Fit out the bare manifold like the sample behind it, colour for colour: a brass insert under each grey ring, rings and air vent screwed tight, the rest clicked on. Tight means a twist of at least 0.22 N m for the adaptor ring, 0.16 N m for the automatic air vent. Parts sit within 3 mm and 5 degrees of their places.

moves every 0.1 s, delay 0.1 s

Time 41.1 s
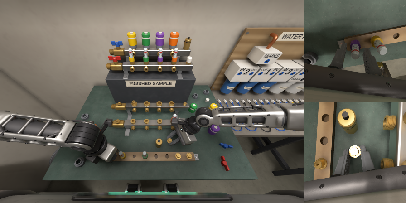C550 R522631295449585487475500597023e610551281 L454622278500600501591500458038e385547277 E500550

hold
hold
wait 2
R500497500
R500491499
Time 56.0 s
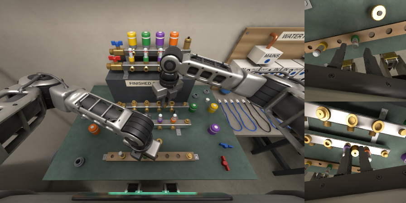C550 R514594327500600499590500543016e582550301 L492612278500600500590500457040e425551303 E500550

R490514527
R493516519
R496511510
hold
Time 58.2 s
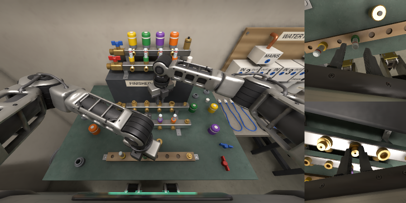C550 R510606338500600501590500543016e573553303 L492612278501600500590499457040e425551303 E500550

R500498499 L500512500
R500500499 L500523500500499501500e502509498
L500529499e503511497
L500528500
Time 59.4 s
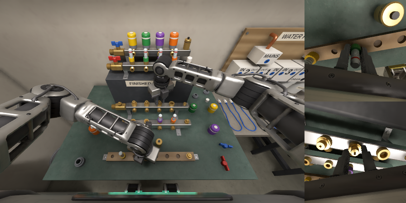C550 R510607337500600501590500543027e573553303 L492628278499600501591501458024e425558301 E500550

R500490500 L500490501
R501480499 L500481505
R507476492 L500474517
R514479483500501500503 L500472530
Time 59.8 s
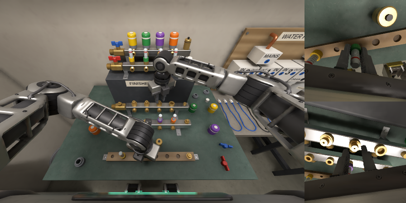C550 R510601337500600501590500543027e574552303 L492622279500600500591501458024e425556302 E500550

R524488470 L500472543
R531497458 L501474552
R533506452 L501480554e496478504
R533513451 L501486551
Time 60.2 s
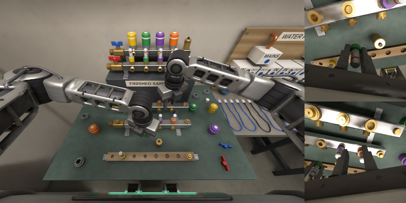C550 R521597322500600501591500542030e586551299 L492611299499600500591501458023e421546304 E500550

R531518450 L501494541
R529522450499500499503e534507470 L500502527
R526525450e530505470 L500504514
R523528451
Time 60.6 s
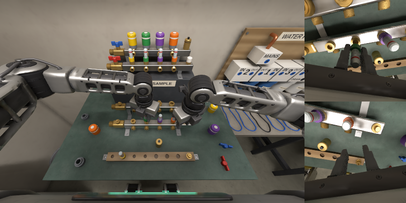C550 R534605301501600501591499542033e603554286 L492609315499600500591501458023e422542305 E500550

R518530455 L500500500500500500500
R513530459
R507526469
R502519480
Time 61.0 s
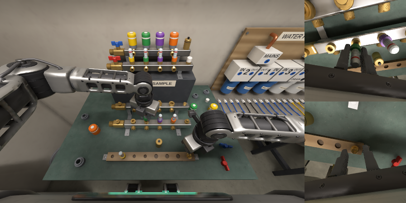C550 R542618281501600501591499542033e612558273 L492609315500600500591501458023e422542305 E500550

R500510490
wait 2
R500500500
hold
L501503500
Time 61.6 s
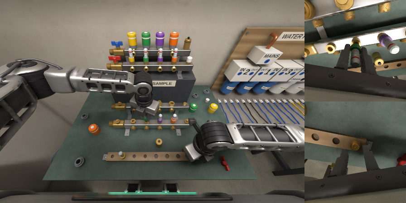C550 R542621278501600501591499542033e613561270 L492609315499600500591501458023e422542305 E500550

L501507500500500499500
L501512500
L500515500
L500515499
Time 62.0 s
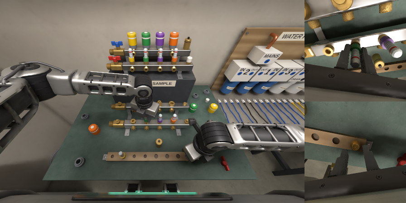C550 R542621278501600500591499542033e613561270 L493613315500600500591500458023e422544304 E500550

L500512500
L500513499
hold
L500509499
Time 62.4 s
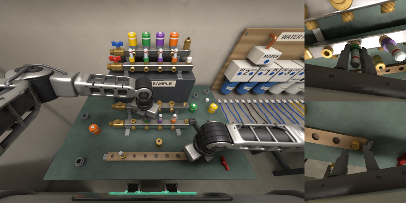C550 R542621278501600501591499542033e613561271 L493614316500600501591500458023e423546305 E500550

L500504499
L500501499
L500498499
L500497499
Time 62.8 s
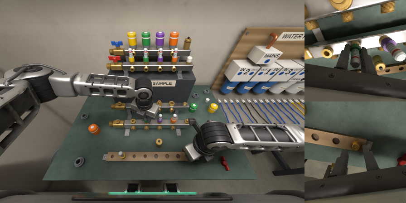C550 R542621278501600500591499542033e613561270 L493614315500600501591500458023e422545304 E500550

hold
hold
R500507500500500501500 L500499499
R501514500 L500500499
R501515500
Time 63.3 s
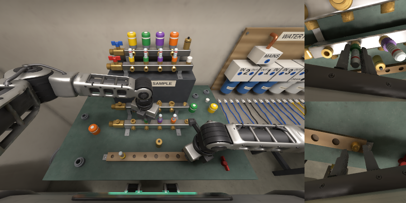C550 R542623278500600500591500542033e613561270 L493614315500600501591500458023e422545304 E500550

R500513500
R500508500
R500503500500500500467 L500500499499500500510
hold
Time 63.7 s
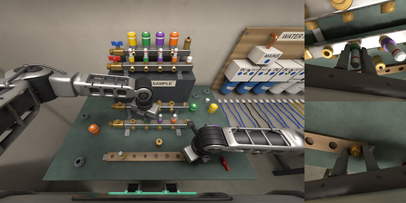C550 R542628278500600500591500542033e613562268 L493614315500600501591500458023e422545304 E500550

hold
hold
R500499500 L500498501
R500490501 L500487501
R500479505 L500474500e498483503
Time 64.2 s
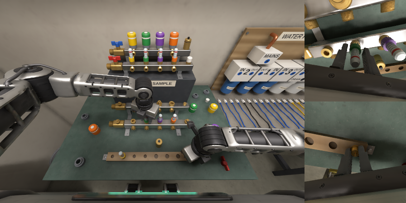C550 R542628278500600500591500542016e613562268 L493614315500600500591500458033e422545304 E500550

R499472517 L499467498
R498469531 L496469494500500500503
R497469543e493483522 L487485482
R494470550e489484525 L478503469
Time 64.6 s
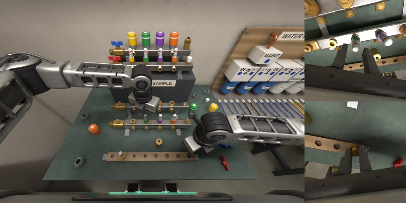C550 R542616285500600500591500542016e613558273 L492601314501600500591500458036e420538305 E500550

R492471554e485487526 L470516458
R491474556e480489527 L466522453
R489478557e477490527 L466523454
R486482557 L469523459499501500503
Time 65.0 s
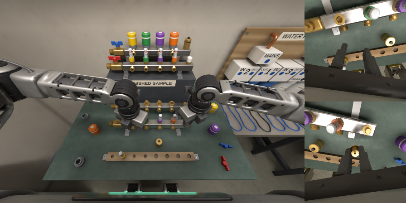C550 R538604308500600500591500542016e606552284 L480606297501600500591500458036e408541299 E500550

R483489555 L476523467
R480496549 L484524474
R481503535 L489524479500500501500
R484508521 L492522483
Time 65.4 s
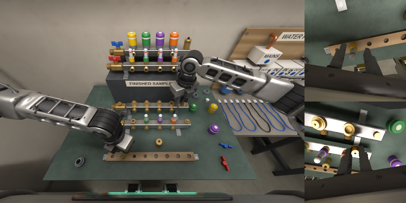C550 R531599332500600499591501542016e593550296 L469617282501600500590499457039e399547291 E500550

R491507509 L496513491
R497503502
R500501500500500500500 L500500500
hold
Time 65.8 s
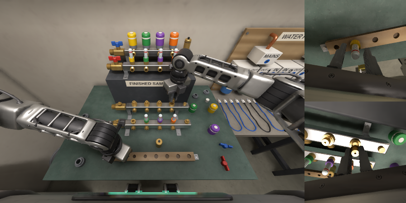C550 R527601338500600500591500542016e587550299 L467623278500600500590500457039e398551289 E500550

R500501500
R500505500
R500509501
R500512501
R499514500
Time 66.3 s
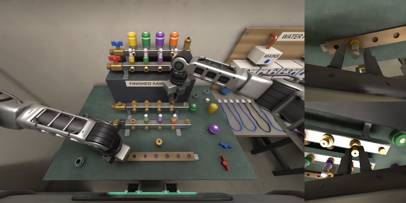C550 R527603338500600500591500542016e587551298 L467623278500600500591500457039e398551289 E500550

R500518499
R500523499
R500522499
hold
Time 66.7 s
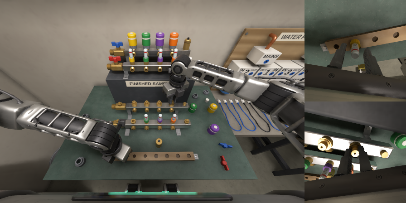C550 R526607339500600501591500542016e587553299 L467623278500600500591500457039e398551289 E500550

R501512499
R501505499
R500501499
R500498499
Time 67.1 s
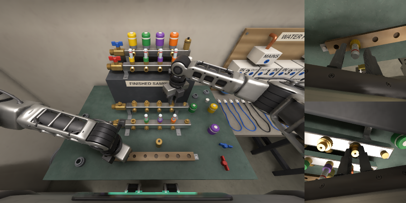C550 R527607338500600501591500542016e587553298 L467623278500600500590500457039e398551289 E500550

hold
hold
R500499500 L500510501
R500500500 L500518501
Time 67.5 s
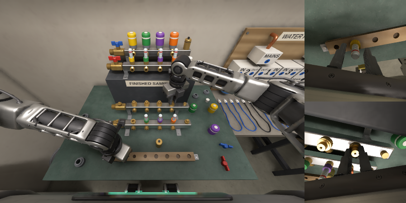C550 R526607338500600500591500542016e587553298 L467623278500600500591500457039e398551288 E500550

L500514500
R500501499499500500511 L500506500501500499461
hold
L500501500500500500500
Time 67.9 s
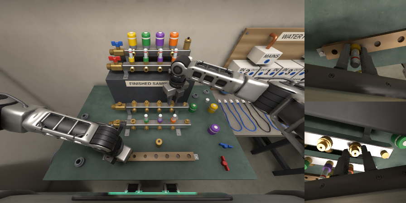C550 R526607338500600500591500542027e587553298 L467628278501600501591500458024e398554288 E500550

hold
R501498501 L500499500
R501489501e502492502 L500490501
R503480501500500500503 L501480504
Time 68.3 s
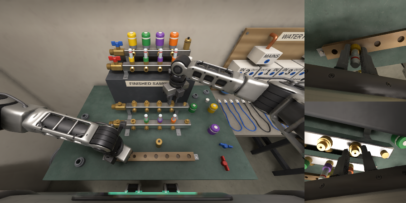C550 R527606338500600499591500542027e587553298 L467627278500600500591500458024e398554288 E500550

R513478502501497500500 L504474517e501481509
R526481506502495501506 L507472531e504477512
R541487513502493501500 L511472544e508477513
R552493518502491501505 L512474551e511480513
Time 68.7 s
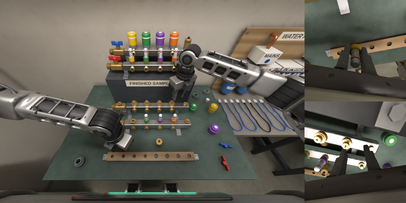C550 R535597340499600502588500547036e592548297 L469615288500600500591500458024e398546291 E500550

R556501521502491502500 L513480553e515484514
R555508524503492502505 L512486551
R552515527503492501500 L509494541
R549520529502491501504 L506502528
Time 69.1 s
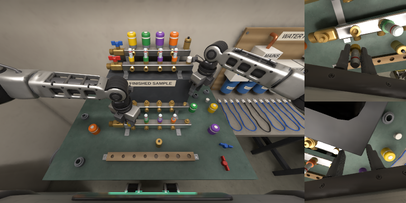C550 R559598350496600505582501558046e603546290 L474607310500600500591500458024e404539297 E500550

R542527532502491502500 L503504514
R533535534503492502503
R519541533503494501500
R507541531502495500500
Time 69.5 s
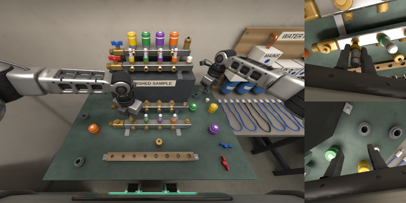C550 R576611364492599507574501567053e601549290 L476608315500600500590500457024e407539298 E500550

R498535524501496500500
R494525516
R495513508 L500500500
R497504503
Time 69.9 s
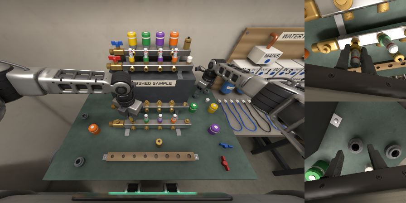C550 R576625372491599508571501571053e587554298 L476609315500600500591500457024e407539298 E500550

hold
hold
hold
L500504500
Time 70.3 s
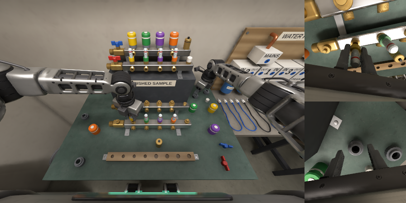C550 R575625373491599508571500571053e585554298 L476609315500600500591500458024e407539298 E500550

L501508501
L501512501
L500514500
L500515500
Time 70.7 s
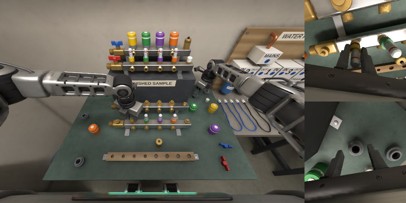C550 R575625373491599508571500571053e585554298 L476612316500600500591500458024e407541298 E500550

L500513500
L500513500499500500500
hold
L500509500
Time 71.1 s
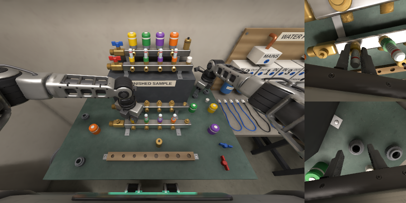C550 R575625373491599508571500571053e585554299 L476614316500600500590500457024e408543299 E500550

L500504500
L500501500
L500498500
hold
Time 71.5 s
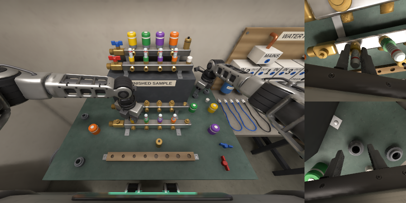C550 R575625373491599508571500571053e585554298 L476614316500600500590500457024e408542298 E500550

hold
R500507500501504500500 L500499500
R501515500501508500500 L500500500
R501517500500507500500
R500513500
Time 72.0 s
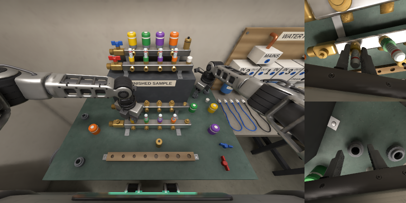C550 R575628373492599509575500566053e585555298 L476614316500600500590500457024e407542298 E500550

R500508500
R500504500500500500460 L500500500500500500510
R499501500500500500460
R500500500500500500462
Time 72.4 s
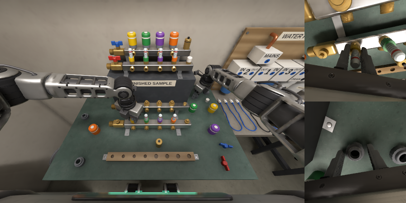C550 R576632373492599509577500564038e582557299 L476614316500600500590500457026e407542298 E500550

hold
R500499500 L500498500
R500491495500499500500 L500486500
R499481488500497500500e531492488 L500474500e498484502
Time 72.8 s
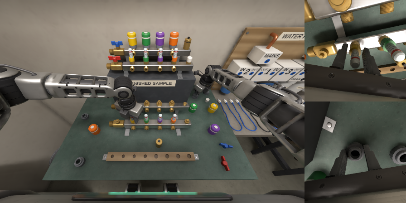C550 R575632373492599509577500564037e582557299 L476614316500600500590500457034e407542298 E500550

R495475478500496500500 L499470498500498501500
R490472470500495501500 L497471496500497500504
R485470464500494501500 L488480490499493500500
R480468459499493500500 L475495480499487500504
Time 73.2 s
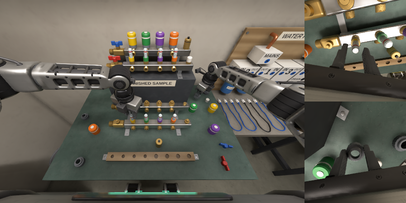C550 R573622364492599510573499568037e598553291 L475602315500600500591500460038e405536298 E500550

R474467457499492500500 L462509471500483500500
R469468458499492500500 L453518465500481500504
R463471460499493500500 L450522462500480500500
R458473464500493501500e502491501 L450525462500481500504
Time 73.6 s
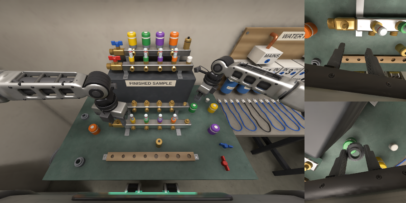C550 R563608346491599508565499576037e609549283 L460603303500600500598500482046e391537286 E500550

R453477470500493501500 L450526463500482501500
R448482476499493500500 L449526463499483501503
R443488486499493500500 L451526463499483500500
R441494495500494500500 L453525464500483500500
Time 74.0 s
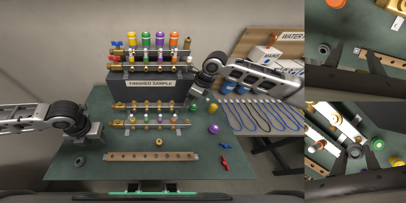C550 R543598333490599507557499582037e606547286 L438615287500600500599500510053e375538260 E500550

R443501505500496500500 L460521470500485500500
R447506512500497501500 L470515478500489500500
R458508515500497501500 L482509487500493501500
R470507514 L493503494
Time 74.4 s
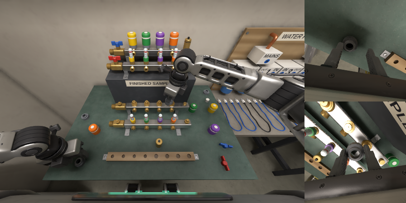C550 R518598334490599506551500586037e588550298 L421624274501600500595499532053e370532237 E500550

R483504509
hold
R499500501
hold
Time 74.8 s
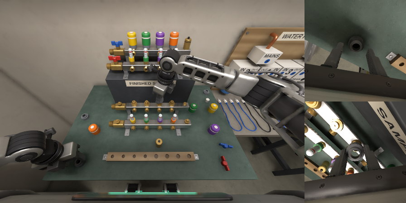C550 R509600337489599506550500587037e580551302 L419625272500600500594500534053e370531236 E500550

hold
R501503500500496500500
R501507501500489500500
R500510502500485500500e499499501
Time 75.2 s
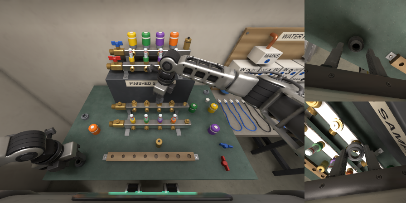C550 R510601338489599506545500589037e580551302 L419625272500600500594500534053e370531236 E500550

R499513501500484500500
R500513500500488500500
R500511499
R500507500
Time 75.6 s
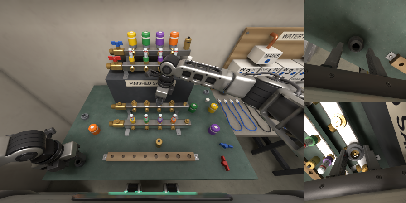C550 R509606338488599503527500596037e579552302 L419624272500600500594500534053e370531236 E500550

R500504500
R500503501500516500500
R500503501500540500500
R500503501500555500500
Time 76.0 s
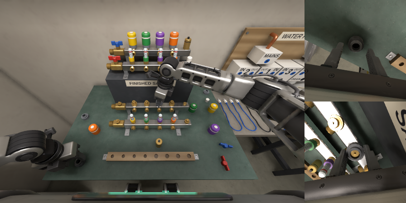C550 R509607338489599505543500590037e579553302 L419624272500600500594500534053e370531236 E500550

R500503501500559500500
R501503501500560500500e492508499
R501503501500560500500
R501503501500560500500
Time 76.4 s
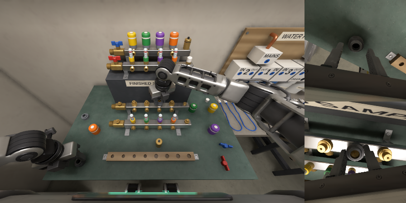C550 R510607338497599512597500525037e577556301 L419625272500600500594500534053e370532236 E500550

R501503501501560500500
R501503501501560500500e485510499
R501503501500560500500
R501503501500560500500
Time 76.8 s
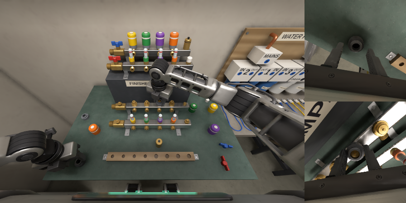C550 R510607338508599510580500441037e570561301 L419625272500600500594500534053e370532236 E500550

R501503501501560500500e485510497
R501503501501545500500
R501503501500521500500
hold
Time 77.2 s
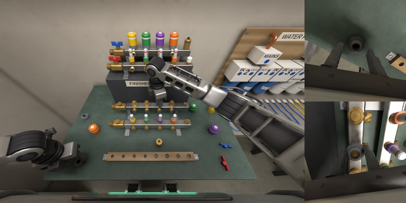C550 R510607338512599502522500402037e564564300 L419625272500600500594500534053e370532236 E500550

R501503501501502500500
hold
R501503501500501500510
hold
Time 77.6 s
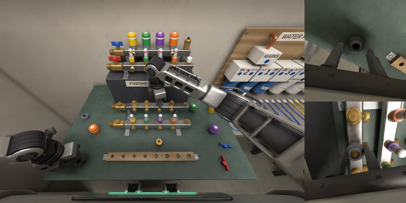C550 R510607338512599502519500402037e564565300 L419625272500600500594500534053e370532236 E500550

R501503501501500500500
hold
hold
R500499500499500504500
